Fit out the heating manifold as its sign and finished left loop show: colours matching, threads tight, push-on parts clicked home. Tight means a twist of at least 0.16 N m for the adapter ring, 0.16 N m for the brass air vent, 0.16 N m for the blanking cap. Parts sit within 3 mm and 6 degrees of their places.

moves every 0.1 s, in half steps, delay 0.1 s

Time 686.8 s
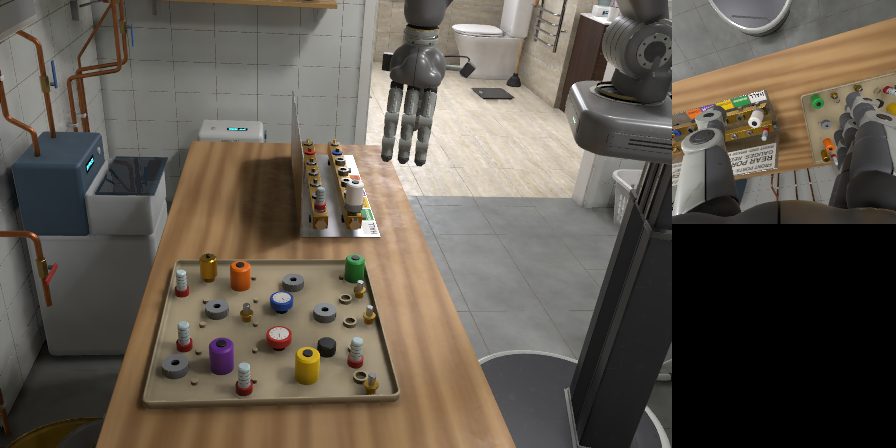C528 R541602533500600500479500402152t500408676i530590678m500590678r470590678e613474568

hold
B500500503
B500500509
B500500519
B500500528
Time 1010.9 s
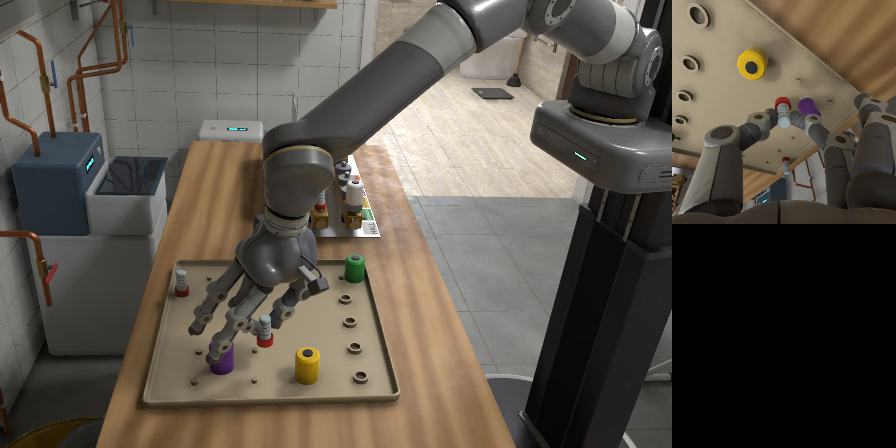C528 R483645442485598509422493438011t500482675i530598675m500516677r470597675e568525471

R548480598502468499500
R550482596502468499500
R548482596501468498500
R546480597501466498500
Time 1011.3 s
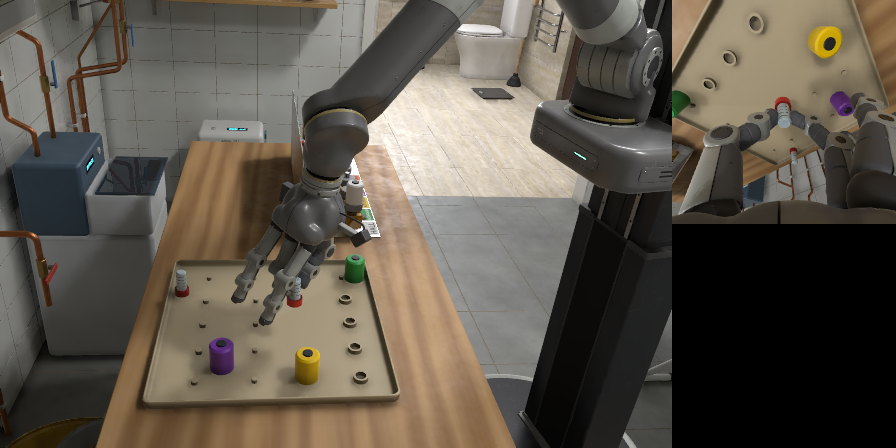C528 R494640463483598505440493420011t500482675i530595676m500516677r470595676e571505483

R546480597501466498500
R545482595501468498500
R545482595501468498500
R545480595499468498500
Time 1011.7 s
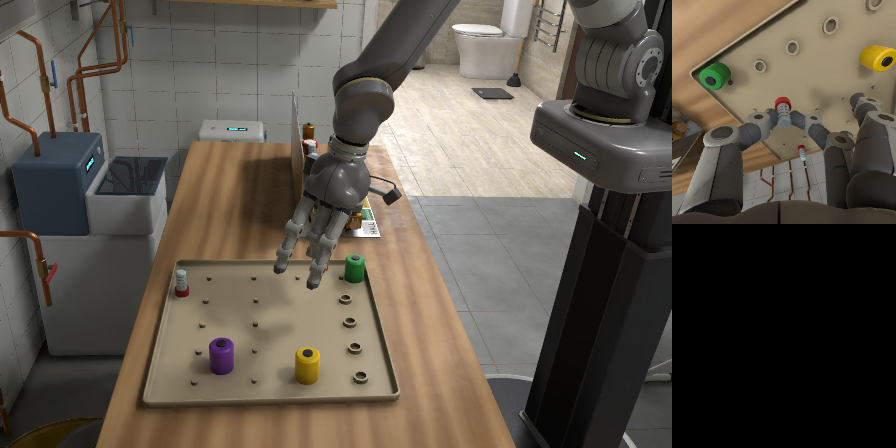C528 R504636484483598500463494407011t500482675i530595676m500516677r470595676e573491500

R545480595499468498500
R546482597502466499500
R543482596502466499500
R539482597499468498500e526472578
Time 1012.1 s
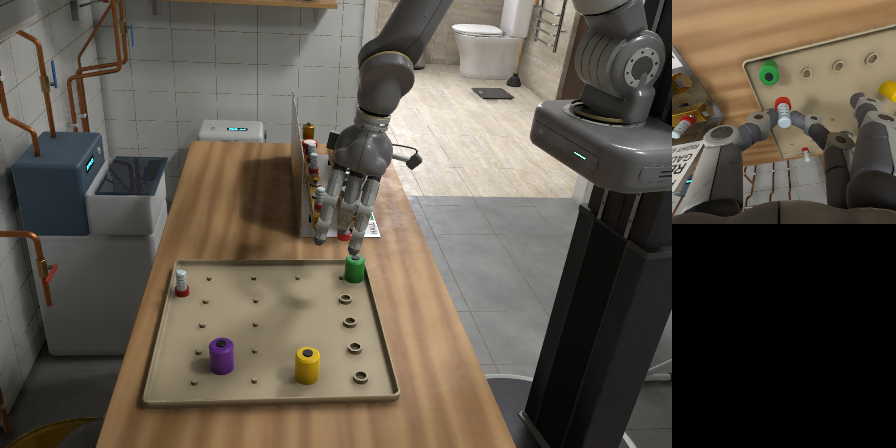C528 R514632505483598496488494401011t500482675i530595676m500516677r470595676e577482519

R529482602499468498500e523478568
R515486604501468498500e516488566
R498490603501472498500e506498569
R480494602500480500500e497506568
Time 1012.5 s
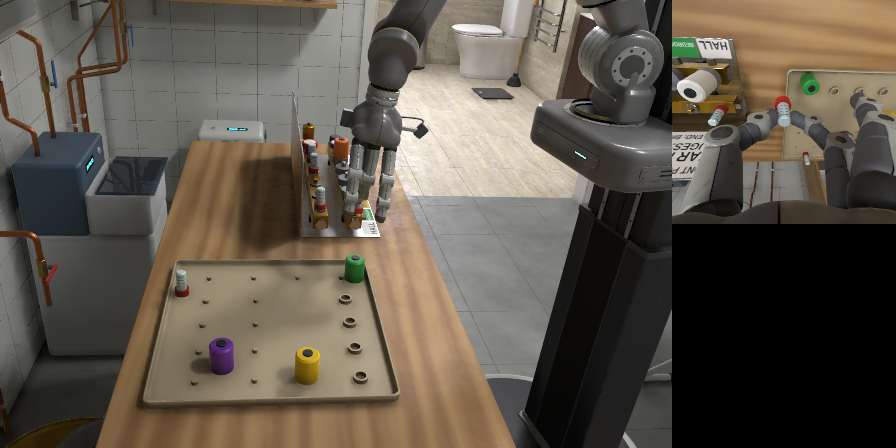C528 R519628527485599492512494401011t500482675i530595676m500516677r470595676e582477536

R465498600500490500500e489514560
R457500599
R453500595
R453502595
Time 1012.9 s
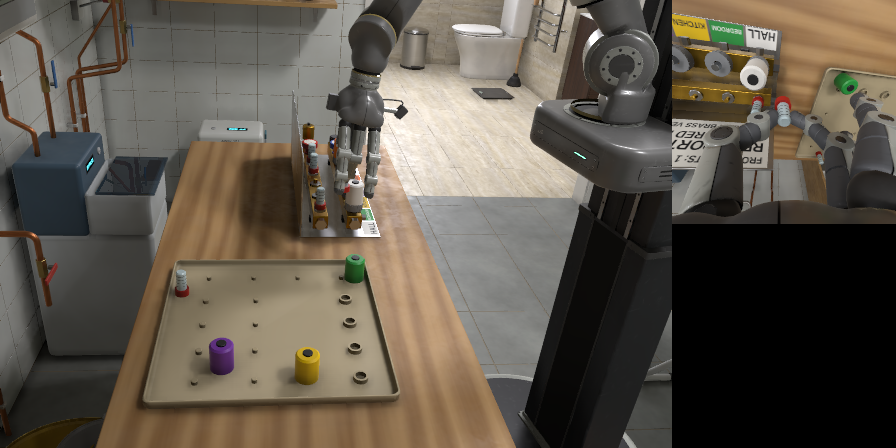C528 R511628549486599491519494402011t500482675i530595676m500516677r470595676e580480550

R453506595
R455516587
R462534570
R475546547
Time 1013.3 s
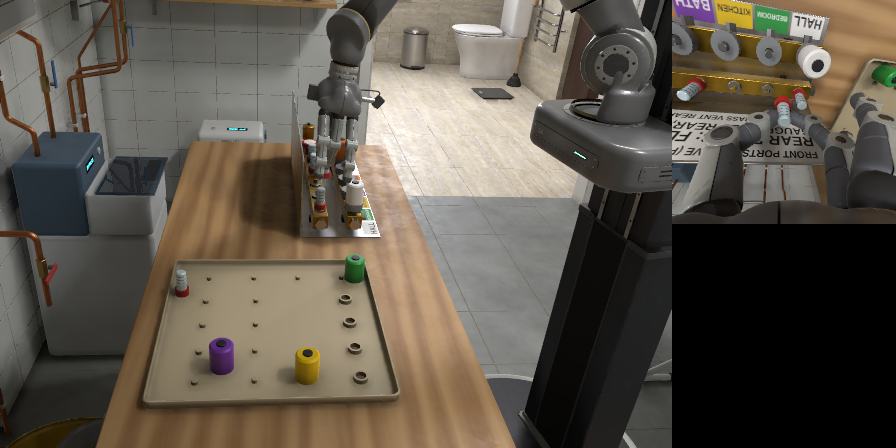C528 R501630569486599491519494402011t500482675i530595676m500516677r470595676e575486561

R489544524
R498532507
R502514499
R501504498
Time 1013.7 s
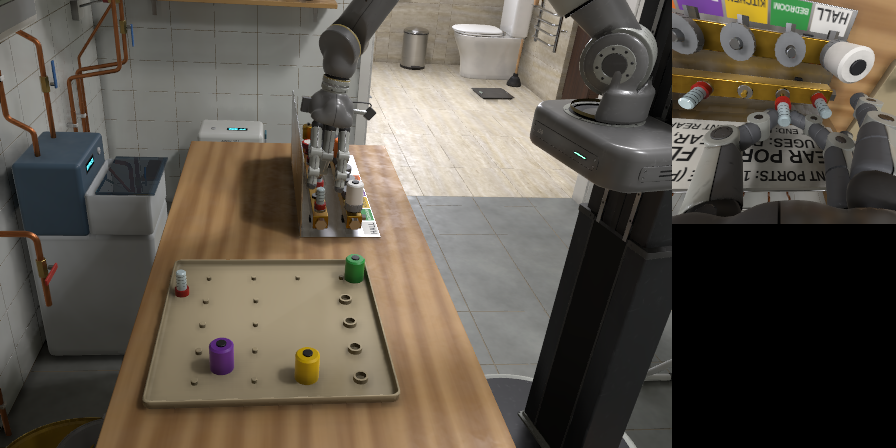C528 R499639574486599491519494402011t500482675i530595676m500516677r470595676e569493567

hold
hold
R500500500
R500504500
R500510500499500498500
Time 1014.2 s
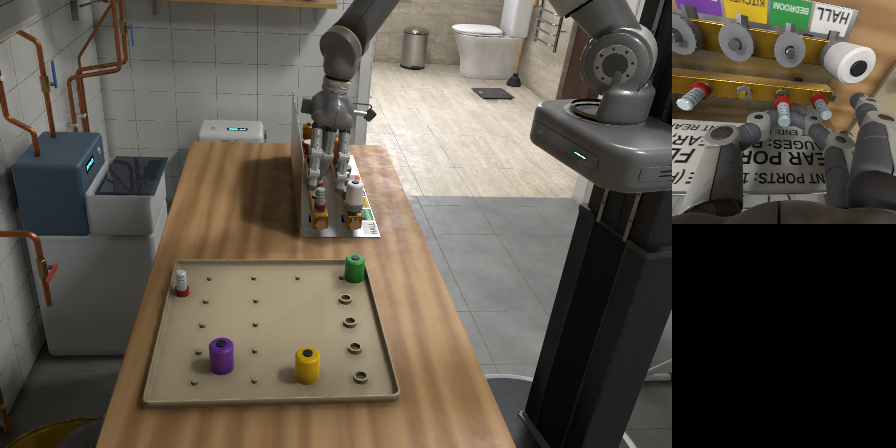C528 R499639574486599491519494402011t500482675i530595676m500516677r470595676e569494566

R498512501498500499500
R498512501
R500510500
R501508498
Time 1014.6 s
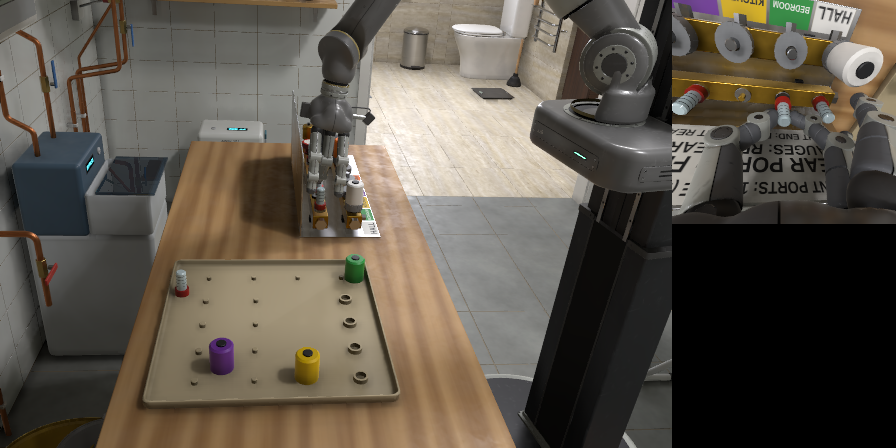C528 R498642574486599490519493402011t500482675i530595676m500516677r470595676e568496568

R499506498
R500502500
hold
hold
